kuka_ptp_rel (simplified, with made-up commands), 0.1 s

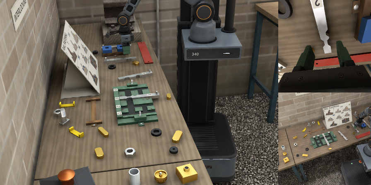R joints 95 39 109 0 32 -14, 25 -433 70, 0 0 -100, -99 -17 0, 54. Torso joints 541. Base. Camera 1962 -240 874, -87 -6 -49, -4 100 -4

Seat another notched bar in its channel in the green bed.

PTP_REL {A1 -0.18, A2 1.45, A3 -1.72, A4 0.05, A5 0.31, A6 -0.11}
GRIP(37.8)
